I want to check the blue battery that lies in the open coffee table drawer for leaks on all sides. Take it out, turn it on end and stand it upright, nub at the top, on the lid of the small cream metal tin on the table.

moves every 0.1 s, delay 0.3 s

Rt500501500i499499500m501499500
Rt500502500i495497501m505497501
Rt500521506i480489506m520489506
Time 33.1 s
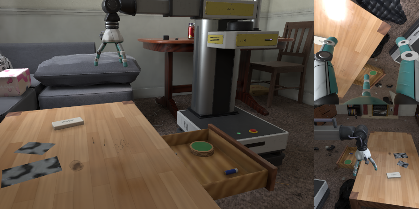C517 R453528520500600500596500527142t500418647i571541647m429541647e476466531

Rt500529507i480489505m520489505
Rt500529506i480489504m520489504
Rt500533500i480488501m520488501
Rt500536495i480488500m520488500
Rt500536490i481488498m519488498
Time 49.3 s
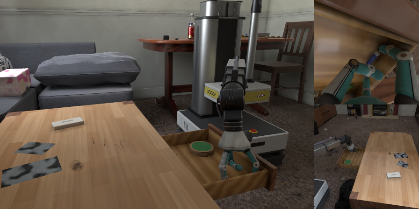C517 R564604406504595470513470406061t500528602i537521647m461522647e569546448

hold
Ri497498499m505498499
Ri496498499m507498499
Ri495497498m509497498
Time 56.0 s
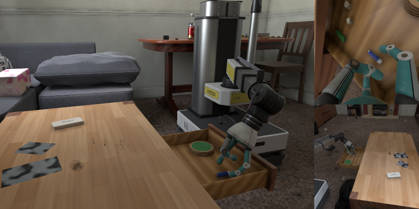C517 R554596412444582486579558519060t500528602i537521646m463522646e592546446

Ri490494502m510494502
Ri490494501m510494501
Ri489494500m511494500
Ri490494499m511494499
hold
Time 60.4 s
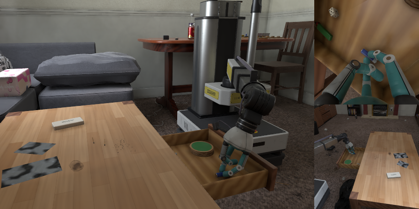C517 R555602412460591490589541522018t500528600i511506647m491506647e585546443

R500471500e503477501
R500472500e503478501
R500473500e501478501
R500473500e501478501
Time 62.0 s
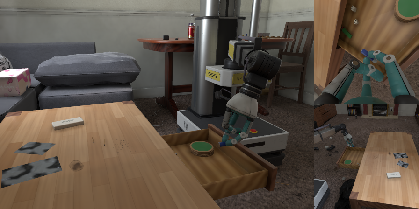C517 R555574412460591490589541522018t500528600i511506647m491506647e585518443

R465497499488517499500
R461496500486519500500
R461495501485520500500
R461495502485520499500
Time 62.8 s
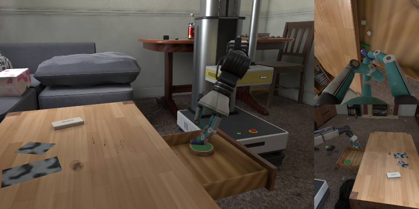C517 R532572412456588481588539473018t500528600i511506647m491506647e567518448

R461493507484518499500
R460492508484518498500
R460492510484518498500
R461492510484518498500
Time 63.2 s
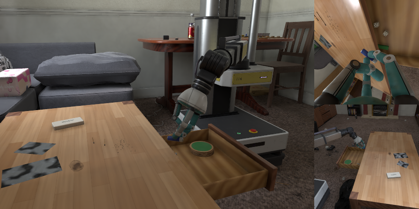C517 R514569414450583475576527441018t500528600i511506647m491506647e555518452

R461491511484518498500
R460491513483518498500
R461490514483517498500
R461490515483517498500
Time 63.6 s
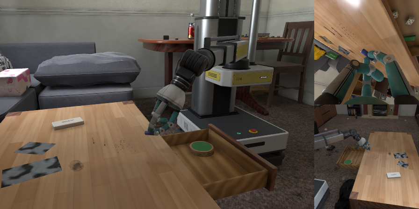C517 R496566418445578469557508418018t500528600i511506647m491506647e542518459

R461490516483517498500
R461489517482516498500
R462489519482516498500
R462489520482516498500
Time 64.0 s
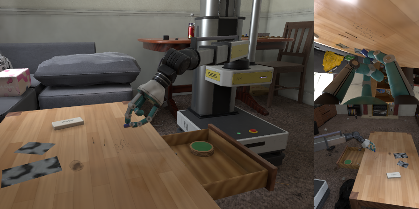C517 R479562424439571466533483407018t500528600i511506647m491506647e531518466

R462488521481515498500
R463488522481515498500
R464488523481515498500
R464487525480514498500
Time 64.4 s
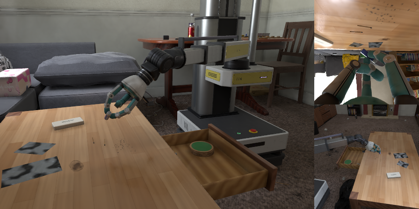C517 R462557432432564463509457410018t500528600i511506647m491506647e519518474

R464487526480514498500
R465487527480513498500
R465487528480513498500
R466486530479513498500
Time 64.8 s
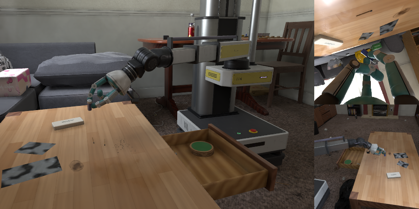C517 R445552442426555461489433427018t500528600i511506647m491506647e509518484

R468486530479512499500
R471487529481511499500
R474488527483509499500
R481491521487507499500
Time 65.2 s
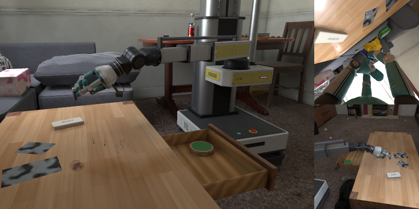C517 R430546454420545461474415454018t500528600i511506647m491506647e499518495

R488494513492504500500
R494496506496502500500
hold
hold
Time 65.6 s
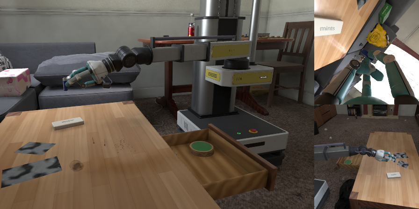C517 R419541466415537462467407481018t500528600i511506647m491506647e491518504

hold
R500501500
R500507500e500507500
R500514500e501515500
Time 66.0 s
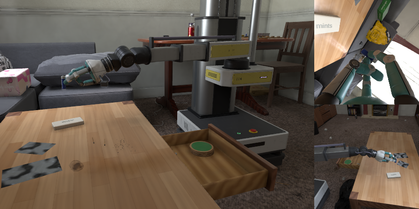C517 R417540468415536462467407485018t500528600i511506647m491506647e490518505

R500521500e500520500
R500526500e499522500
R500528500e499522500
R500526500e500522500
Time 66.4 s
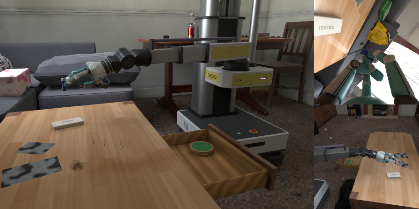C517 R417543468415536462467407485018t500528600i511506647m491506647e490521505

R501525500e500522500
R501524500e500522500
R500524500e500522500
R500524500e500522500
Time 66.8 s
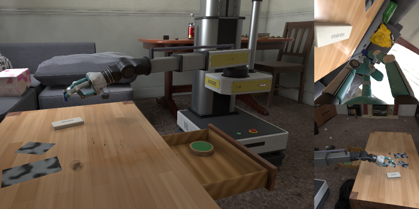C517 R417553468415538463466407484018t500528600i511506647m491506647e490531505

R500524500e500522500
R500520500e501522500
R500514500e501518501
Re501508500
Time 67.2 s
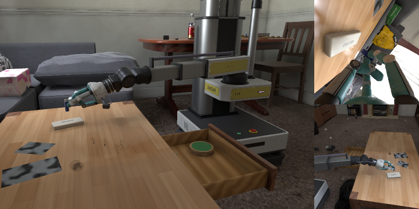C517 R417564468415537463466407484018t500528600i511506647m491506647e490541505

hold
hold
hold
hold
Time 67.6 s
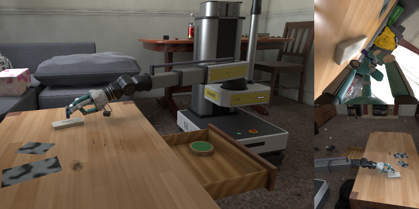C517 R417570468415536462467407485018t500528600i511506647m491506647e490548505

hold
hold
hold
hold
R499502501500500499500
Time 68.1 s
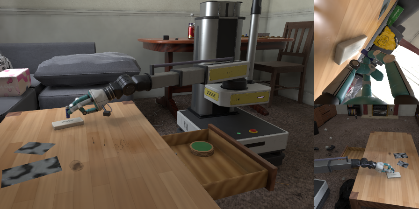C517 R417570468415536462467407485018t500528600i511506647m491506647e490548505

R497505501501500498500
R497506500501500498500
R498505500501500498500
R499505500501500497500
R499505500501500497500
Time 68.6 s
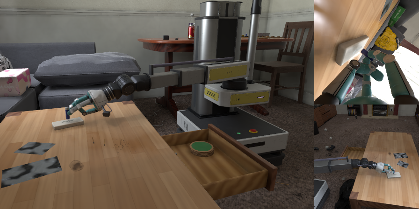C517 R417571468415538463466407484018t500528600i511506647m491506647e490548505

R499504500501500498500
R500503500501500499500
R500502500
hold
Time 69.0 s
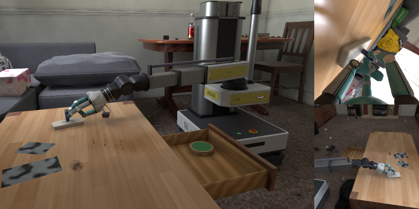C517 R416574468417542463462409483018t500528600i511506647m491506647e488548505

hold
hold
hold
Rt500500501i508505499m492505499
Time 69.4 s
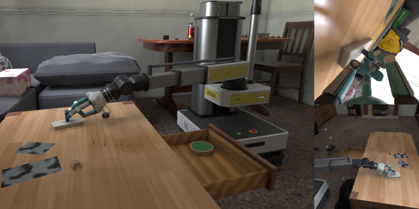C517 R416574468417543464461410482019t500528600i511507647m491507647e488548505

Rt500500502
Ri508504499m492504499
Ri510505500m490505500
Ri511506501m488506501
Rt500500498i509504501m490505501
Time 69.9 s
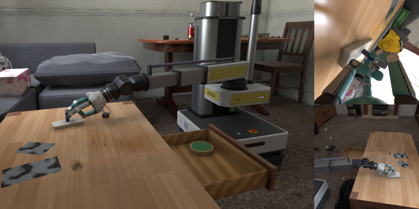C517 R416574468417543464461410482027t500528602i516511646m486510646e488548505

hold
hold
Rm499500500
Rt500500501
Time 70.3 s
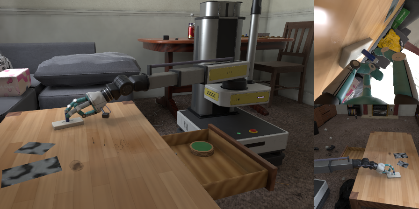C517 R416574468417543464461410482044t500528601i527516646m474516647e488548505

hold
Rt500500501
R501500501t500500501
R507499503
R514497506499500502500
R524492510498500504500
R532488514497500506500
R535484515497500508500
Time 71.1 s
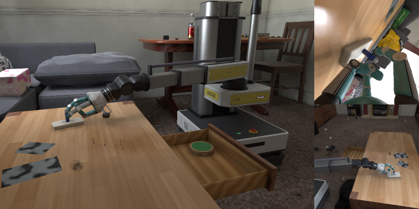C517 R417574468417543464461410482045t500528602i528516646m473516647e489548505

R532482514496500509500
R523484510496500508500
R514487506497500506500
R506493503499500504500
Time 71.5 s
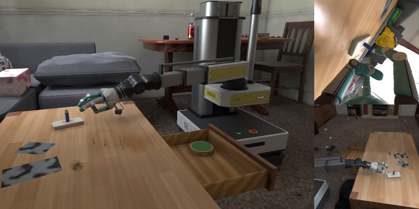C517 R430569474414534462469406486045t500528602i528516646m473516647e503548512

hold
hold
R500500500
hold
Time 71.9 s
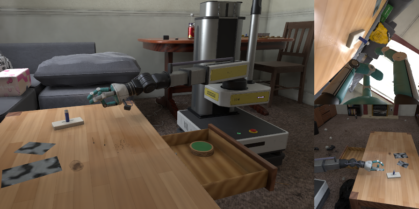C517 R437564477411525461477403489045t500528602i528516646m473516647e512548516

hold
hold
hold
hold
hold
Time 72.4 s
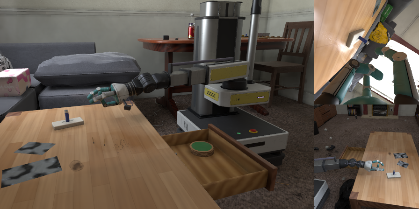C517 R437563477411525461478403489045t500528602i528516646m473516647e512548516

hold
hold
hold
hold
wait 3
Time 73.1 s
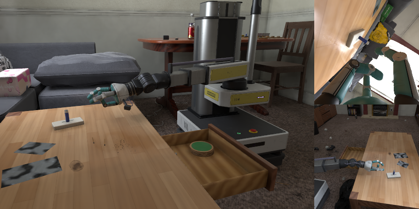C517 R437563477411525461478403489045t500528602i528516646m473516647e512548516

hold
hold
hold
hold
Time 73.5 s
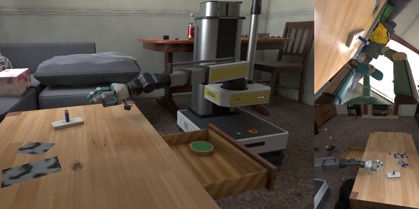C517 R437563477411525461478403489045t500528602i528516646m473516647e512548516

done
